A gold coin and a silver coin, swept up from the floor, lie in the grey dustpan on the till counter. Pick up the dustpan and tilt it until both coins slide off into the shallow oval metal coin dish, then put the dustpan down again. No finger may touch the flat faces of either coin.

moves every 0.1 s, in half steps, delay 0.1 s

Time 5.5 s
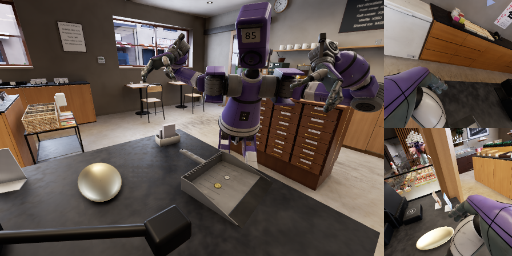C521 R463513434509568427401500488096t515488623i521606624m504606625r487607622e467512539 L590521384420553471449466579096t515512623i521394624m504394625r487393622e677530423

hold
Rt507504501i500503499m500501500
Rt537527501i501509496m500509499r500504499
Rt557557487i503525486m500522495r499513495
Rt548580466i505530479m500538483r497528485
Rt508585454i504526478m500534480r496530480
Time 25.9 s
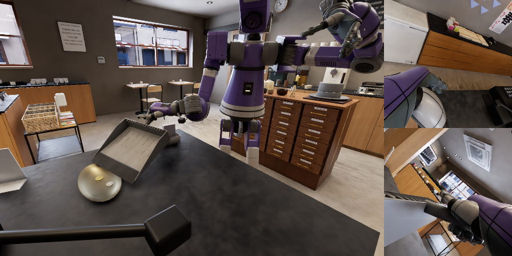C521 R451564434449580533418444509000t565596579i521541578m505540571r488543567e511561488 L590483384420553472450466580096t515512623i521394624m504394625r487393622e675493435

R499490496502500499500
R499490496502500499500
R499490496
R499492496500500500500e490496495
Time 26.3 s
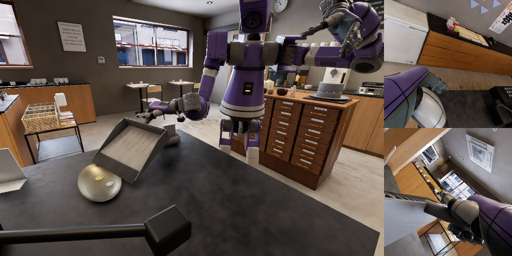C521 R451563433451580535417445507000t565596579i521541578m505540571r488543567e510560486 L590483384420553472450466580096t515512623i521394624m504394625r487393622e675493435

R499492498500500500500
hold
R499498498
hold
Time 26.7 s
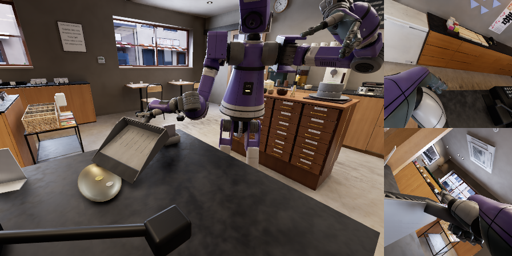C521 R451561433451580536416446507000t565596579i521541578m505540571r488543567e509559485 L590483384420553472450466580096t515512623i521394624m504394625r487393622e675493435

R500498500
R502498499
R505500490498494501500
R509502478496486501500
R515506465491480503500
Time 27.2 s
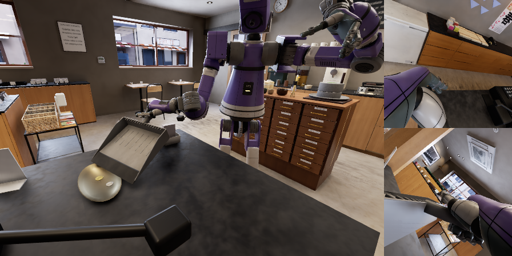C521 R451561432450580535416446505000t565596579i521541578m505540571r488543567e509559485 L590483384420553472450466580096t515512623i521394624m504394625r487393622e675493435

R517512453483476506500
R519518446477472508500
R518524444473472508500
R519530446472474506500
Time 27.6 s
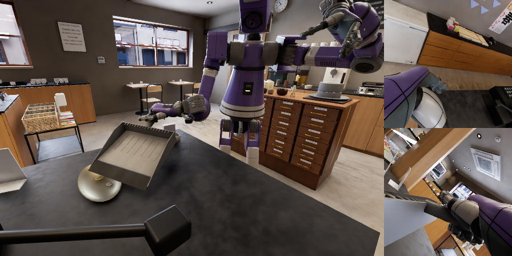C521 R454564423444580521418443497000t565596579i521541578m505540571r488543567e511560487 L590483384420553472450466580096t515512623i521394624m504394625r487393622e675493435

R521534447470474505500
R526540448470474505500
R528542449471472502500
R533542452475470501500
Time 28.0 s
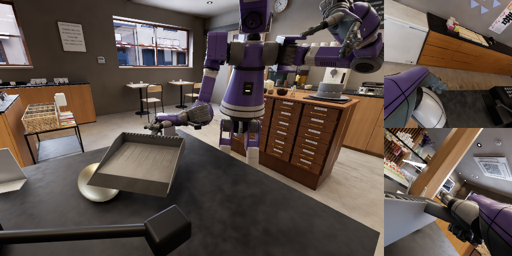C521 R458571410439579494421439493000t565596579i521541578m505540571r488543567e512562490 L590483384420553472450466580096t515512623i521394624m504394625r487393622e675493435

R539540454478468499500
R542526457485464499500
R545510465491462499500e479498523
R547500470496462499500
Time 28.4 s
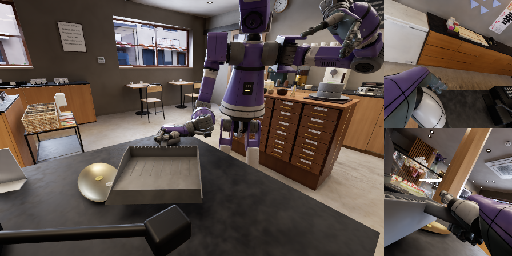C521 R467580397444575465425436482000t565596579i521541578m505540571r488543567e512562495 L590483384420553472450466580096t515512623i521394624m504394625r487393622e675493435

R548498474497462499500
R549498478497462499500
R545498483497462499500
R547500489497460499500
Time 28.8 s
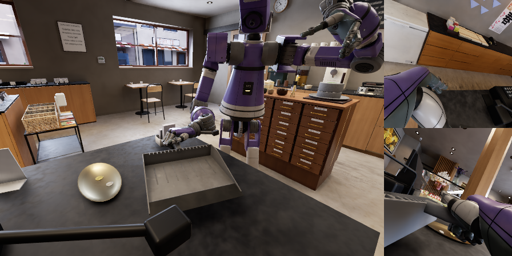C521 R477580391454575452432436465000t565596579i521541578m505540571r488543567e507562499 L590483384420553472450466580096t515512623i521394624m504394625r487393622e675493435

R545502496497462499500
R547508500497462497500
R546514504499464496500
R539534509499468498500
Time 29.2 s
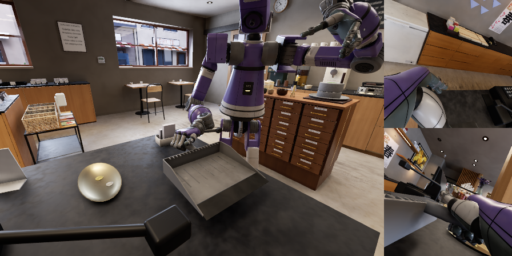C521 R488581389470575441445436447000t565596579i521541578m505540571r488543567e501560506 L590483384420553472450466580096t515512623i521394624m504394625r487393622e675493435

R532556512497472499500e487494522
R518560508497484499500e500500513
R503546503e516508503
R500530500e517508500
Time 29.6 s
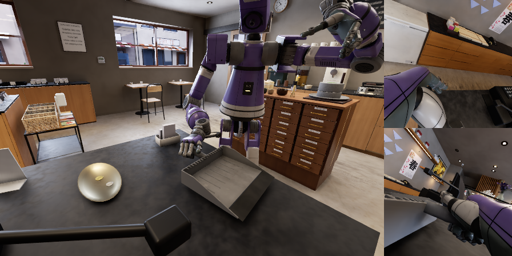C521 R496591390484575436459436436000t565595579i521541578m505540571r488543567e498559510 L590483384420553472450466580096t515512623i521394624m504394625r487393622e675493435

R500516500499500496500e510504498
Re504500501
R501500502501500496500
R501500502
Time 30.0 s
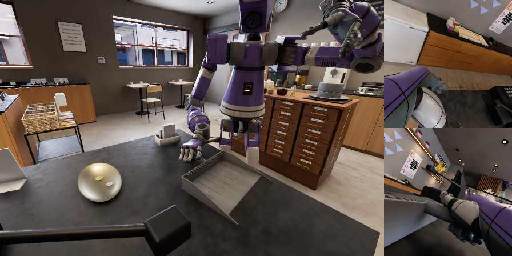C521 R496596390485575435458436436000t565595579i521541578m505540571r488543567e501560509 L590483384420553472450466580096t515512623i521394624m504394625r487393622e675493435

hold
R500500500500500500500m500501497r500501498
Ri500505506m500504509r500502509
Ri501520519m500519527r500516528
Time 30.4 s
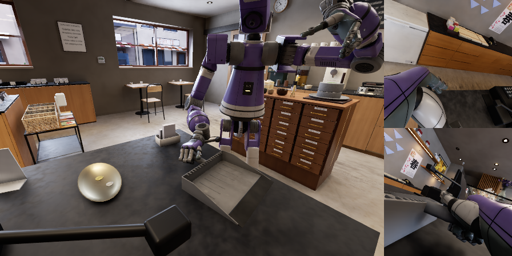C521 R497596390485575436458437435000t565595579i521541578m505540571r488543567e500560509 L590483384420553472450466580096t515512623i521394624m504394625r487393622e675493435

Ri502531524m500536534r499527533
Ri502531515m500533526r499531525
Ri501519508
Ri500511503m500512504r499510503
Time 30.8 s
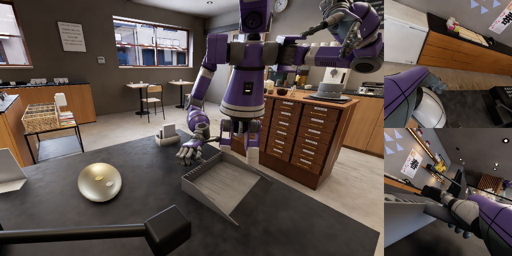C521 R497596390485575436458437435000t564596580i523565601m505566604r488563600e500560509 L590483384420553472450466580096t515512623i521394624m504394625r487393622e675493435

Ri500505502
Ri500502500
hold
hold
